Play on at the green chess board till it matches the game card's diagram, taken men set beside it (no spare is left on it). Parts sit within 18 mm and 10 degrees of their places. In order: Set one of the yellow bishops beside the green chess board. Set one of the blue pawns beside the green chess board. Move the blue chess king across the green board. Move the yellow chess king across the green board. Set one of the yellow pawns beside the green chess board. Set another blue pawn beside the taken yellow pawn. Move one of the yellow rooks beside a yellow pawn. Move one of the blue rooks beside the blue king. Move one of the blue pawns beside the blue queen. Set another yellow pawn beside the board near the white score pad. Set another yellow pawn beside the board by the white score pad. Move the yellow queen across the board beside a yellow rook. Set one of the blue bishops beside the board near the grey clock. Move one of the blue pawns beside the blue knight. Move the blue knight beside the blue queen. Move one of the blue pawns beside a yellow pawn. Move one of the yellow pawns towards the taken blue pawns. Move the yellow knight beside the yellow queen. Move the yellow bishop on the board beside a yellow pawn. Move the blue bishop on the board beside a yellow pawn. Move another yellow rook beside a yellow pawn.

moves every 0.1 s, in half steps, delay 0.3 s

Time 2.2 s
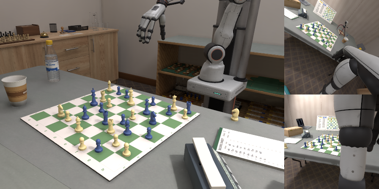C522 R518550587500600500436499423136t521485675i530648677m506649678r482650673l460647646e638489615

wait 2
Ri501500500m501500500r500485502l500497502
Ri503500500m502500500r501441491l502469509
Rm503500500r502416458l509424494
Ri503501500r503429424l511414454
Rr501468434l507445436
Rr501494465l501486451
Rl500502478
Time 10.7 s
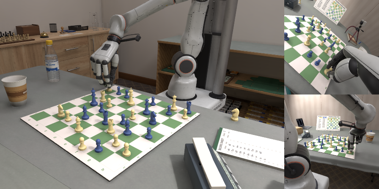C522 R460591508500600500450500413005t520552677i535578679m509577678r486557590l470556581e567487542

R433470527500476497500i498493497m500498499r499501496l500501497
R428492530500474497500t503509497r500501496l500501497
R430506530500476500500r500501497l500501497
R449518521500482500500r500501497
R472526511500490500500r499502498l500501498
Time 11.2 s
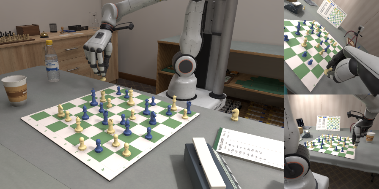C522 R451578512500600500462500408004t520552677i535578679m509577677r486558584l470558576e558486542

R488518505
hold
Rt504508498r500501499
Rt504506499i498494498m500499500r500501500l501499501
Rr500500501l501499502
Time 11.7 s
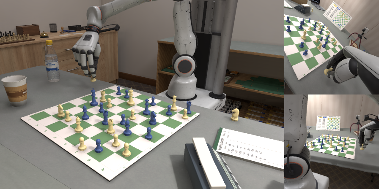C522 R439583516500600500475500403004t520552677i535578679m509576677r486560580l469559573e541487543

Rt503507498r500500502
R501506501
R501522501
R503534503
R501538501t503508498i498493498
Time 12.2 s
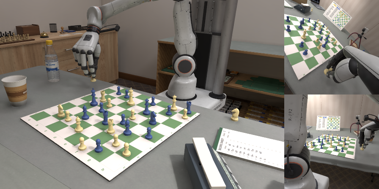C522 R439583516500600500475500403005t521551677i535579679m509576677r486560581l469559574e541487543

R501534499
R501526499
R501512501t502505499i499496499
R501502501t500501500i500499500
Rt500499500i500501500m500501500
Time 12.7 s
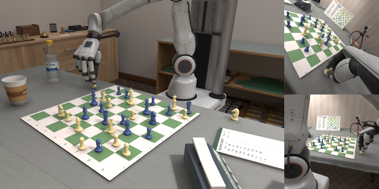C522 R440591517500600500475500403005t521552677i535579679m509576678r486560582l469559574e538488543

R501498499t500498500i500501500m500502500
Ri500502499m500503500
Rt500498499i500503499m500503500
Rt500494499i499509499m500509500r500499503l500499502
Rt500494500m500509501r500498506l501497504
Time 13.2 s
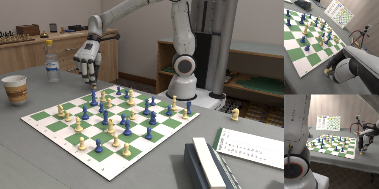C522 R440593517500600500475500403008t521550677i535581680m509577677r486560582l469559574e537488543

Rt500497500i499505499m500507500r500500505l501497505
R501496501i500501500m500503500r500501505l501498504
R500480500i500499500r500500503l501499504
R502458496r500500503
R508440479500496500500r500499502l500500503
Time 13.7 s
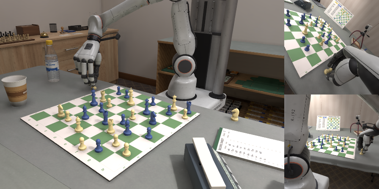C522 R440593517500600500475500403023t521544677i534589678m509587678r486559587l470556578e538488543

R514430461500492500500r500499502
R522440437501488499500r500499502l500501502
R527456419501484499500r500499502
R531474408499482499500
R531486408497482500500r500499501
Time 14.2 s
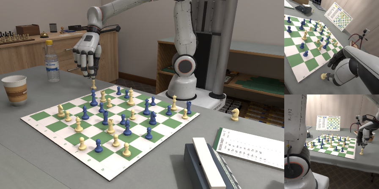C522 R441581512500600500478500403022t521545676i534588678m509588678r486559591l469555583e542487542

R531496408497482500500
R532498407499482499500
R531500405499482499500
R532502404497482500500
R531508405497482500500
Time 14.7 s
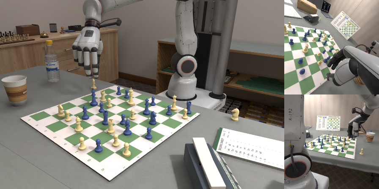C522 R449574488500600501494501400022t521545676i534588678m509588678r486557594l470556584e545487540

R529510410496484501500
R529522415496484501500
R525532432497486500500
R515538457496492498500
R505538482
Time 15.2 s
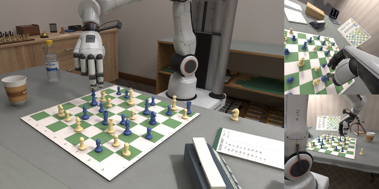C522 R457575462500600502511502401022t521545676i534588678m509588678r486557594l470556584e540488535

R502524496
R500508500499500501500
hold
hold
hold
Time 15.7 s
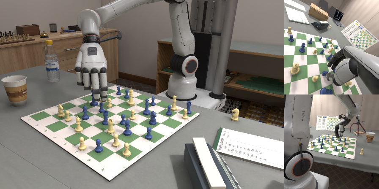C522 R461584451501600501518500402022t521545676i534588678m509588678r486557594l470556584e535489531

hold
R503498503
hold
hold
hold
R503510503
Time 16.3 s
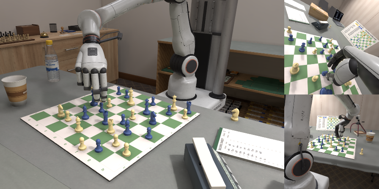C522 R461584451500600500518500402022t521545676i534588678m509588678r486557594l470556584e536489531

R504522504
R504530504
R503530503t500502500i500497500m500498500
R501526501t500504500i500495500m500495500
R500514500t500504500i500494500
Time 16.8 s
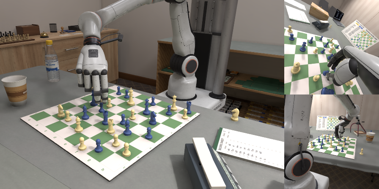C522 R461587452500600501518500402022t521545676i534588678m509588678r486557594l470556584e535489531

R501504501t500504500i500494500m500495500
R501500501t500504500i500494500m500495500
Rt500504500i500494500m500495500
Rt500504500i500494500m500495500
Rt500501500i500495499m500495500
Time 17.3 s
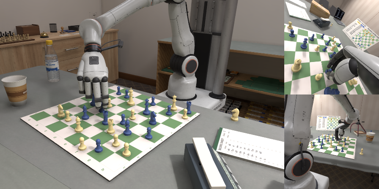C522 R461593452500600500518500402012t521549676i534582678m509583678r486557594l470556584e534489530

Rt500502499i499498499m500499499
Rt501506498i499498498m500498498r500500497l501500498
Rt501509497r500500496l501501496
R501496501t501508498i499497499m499497499r500500496
R501482501r500500496l501501496
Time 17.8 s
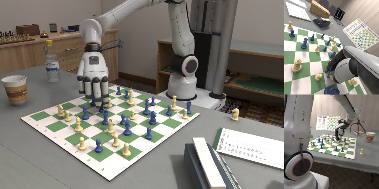C522 R461592452500600500518500402004t521551677i534575678m509578678r486557594l470556584e534489530

R500462500t500506499i499496499r500500496l501501497
R497440503r500500496l501501497
R490426509r500501496l500501497
R473428524
R454438538r499501496l500501497
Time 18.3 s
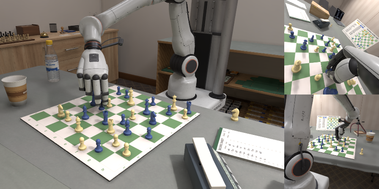C522 R462589452500600500518500402003t521553676i534576678m508578678r486557588l470557579e535489531

R438460550
R427478557r499501497l500501497
R424492560
R424498562r500502498
R426504561
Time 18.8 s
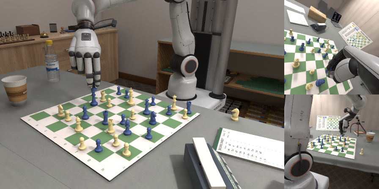C522 R452572459499600500518500402002t521553676i534576678m508578678r486558582l470559574e534489533

R426506558
R426512558r499502499
R429520558500500500500
R439534552
R452544540
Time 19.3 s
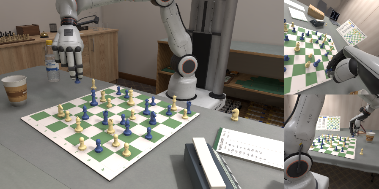C522 R432571476500600500518500402002t521554676i534576678m508578678r486560580l469559572e519494533

R472544523
R491536508
R501520501
R503506500
hold
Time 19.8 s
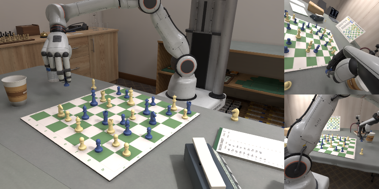C522 R417581488501600499518499402002t521553676i534576678m508578678r485561579l469559572e506501535

hold
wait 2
R503498500
hold
R503496500
hold
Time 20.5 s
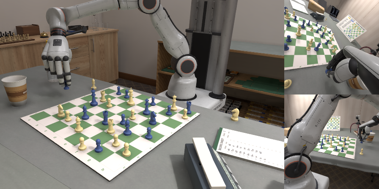C522 R416583488500600500518500402002t521553676i534576678m508578678r485561579l469559572e506501535

R503498500
hold
R501508501
R500524500
R499538501
R501544501
